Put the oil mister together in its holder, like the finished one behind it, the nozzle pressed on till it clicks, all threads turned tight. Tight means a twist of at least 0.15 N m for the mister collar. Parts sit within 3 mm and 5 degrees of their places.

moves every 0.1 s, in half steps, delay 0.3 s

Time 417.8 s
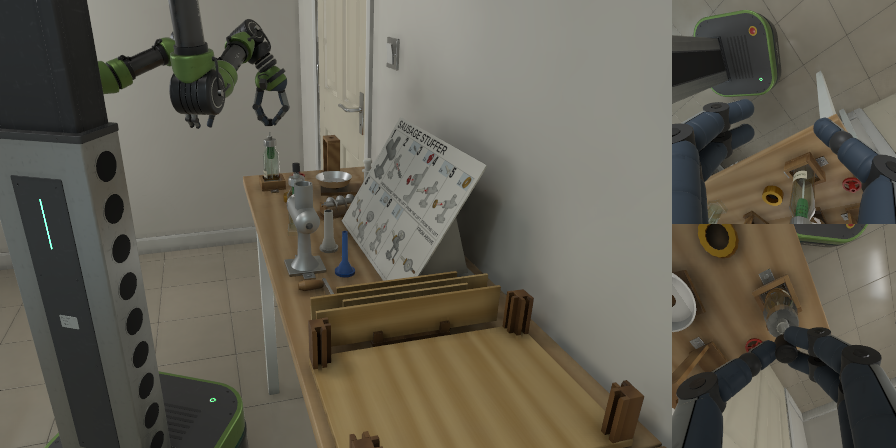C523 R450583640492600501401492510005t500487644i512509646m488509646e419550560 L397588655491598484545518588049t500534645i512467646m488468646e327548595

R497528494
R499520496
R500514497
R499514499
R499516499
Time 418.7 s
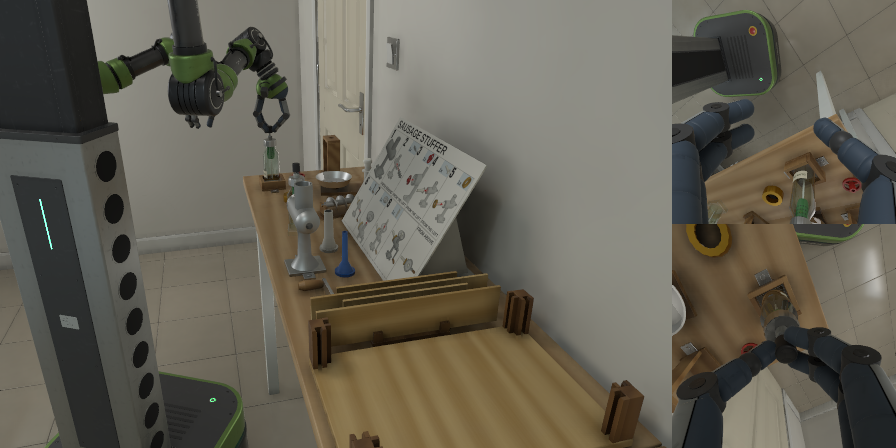C523 R450589640489599502401489509005t500487644i512509646m488509646e419550558 L397588655491598484545518588049t500534645i512467646m488468646e327548595

R499520499t500527485i500477489m500477489
hold
R499520499 L500500500
hold
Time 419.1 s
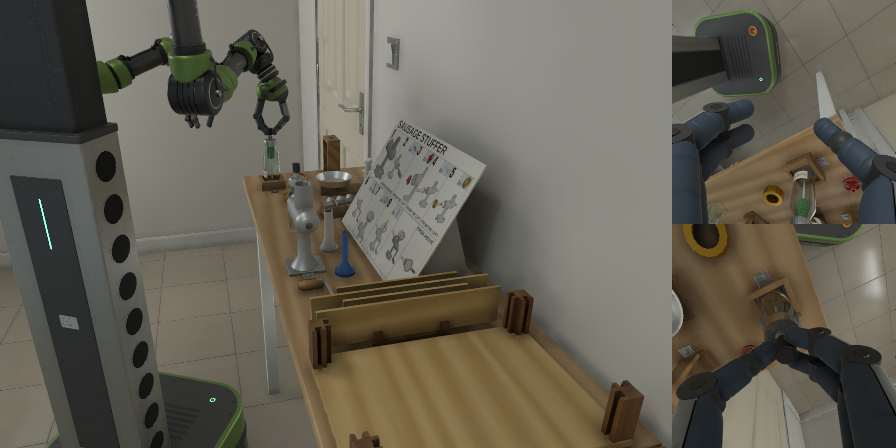C523 R450590640489599502401489510005t500487644i512509646m488509646e419550559 L396588655492598484545518588049t500534645i512467646m488468646e328547595

hold
R499516499t500514494i500488495m500488495
R499510499t500500501i500499500m500499500
R497506500t500499500i500501500m500501500
R497500500500500500500t500497500i500502500m500502500
R497498500t500497500i500503500m500503500
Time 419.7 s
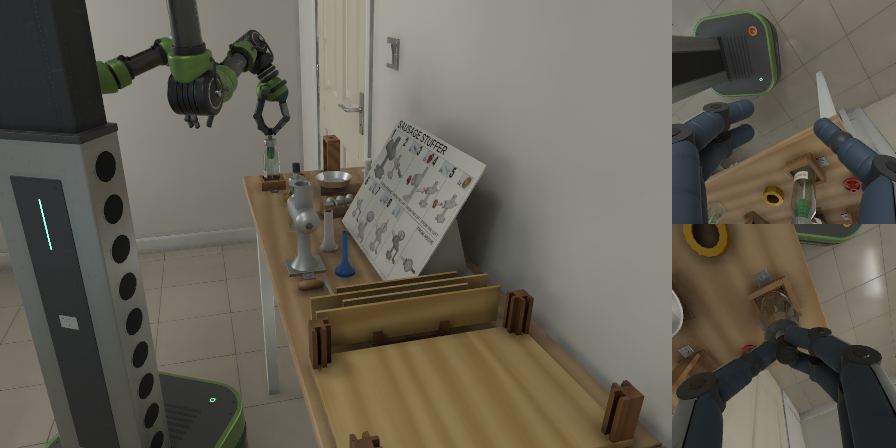C523 R450590640489599502401489510005t500487643i512509646m488509646e419550559 L396588655492598485545518588049t500534645i512467646m488468646e328548595

R497496497t500492500i500511500m500511500
R497494497t500481501i500522500m500522500
R499492496t500475501i500530499m500528499
R499490499t500482501i500520500m500520500
